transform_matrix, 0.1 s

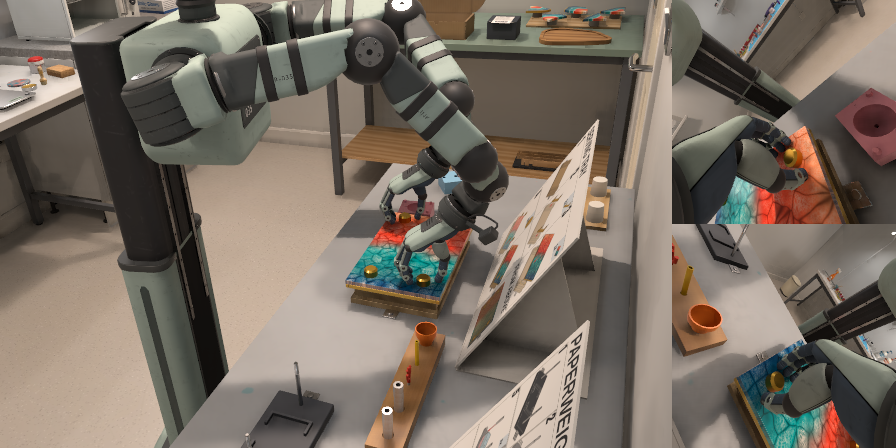R 435 -121 66, 0 0 -100, -100 -10 0, 36, tips 12 15 104, 17 64 105, 3 64 105, -10 64 103. L 382 97 66, -1 -1 -100, 100 9 -1, 36, tips 13 -15 104, 18 -64 105, 4 -63 105, -11 -64 102. Base. Camera 497 -1035 700, -19 85 -49, 98 18 -7
right matrix: 0.099 -0.995 -0.004 0.435 -0.995 -0.099 -0.003 -0.121 0.003 0.004 -1.000 0.066; gripper: 0.036; thumb: 0.012 0.015 0.104; index: 0.017 0.064 0.105; middle: 0.003 0.064 0.105; ring: -0.010 0.064 0.103
left matrix: -0.091 0.996 -0.012 0.382 0.996 0.091 -0.008 0.097 -0.007 -0.013 -1.000 0.066; gripper: 0.036; thumb: 0.013 -0.015 0.104; index: 0.018 -0.064 0.105; middle: 0.004 -0.063 0.105; ring: -0.011 -0.064 0.102
base: 0.000 0.000 0.000

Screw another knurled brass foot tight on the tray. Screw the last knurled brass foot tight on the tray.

right matrix: 0.095 -0.995 -0.004 0.435 -0.995 -0.095 -0.006 -0.120 0.005 0.004 -1.000 0.066; gripper: 0.035; thumb: 0.012 0.017 0.104; index: 0.017 0.062 0.105; middle: 0.003 0.062 0.105; ring: -0.010 0.062 0.102
left matrix: -0.088 0.996 -0.011 0.382 0.996 0.088 -0.011 0.097 -0.010 -0.012 -1.000 0.066; gripper: 0.035; thumb: 0.013 -0.017 0.104; index: 0.018 -0.063 0.105; middle: 0.004 -0.062 0.105; ring: -0.011 -0.062 0.102
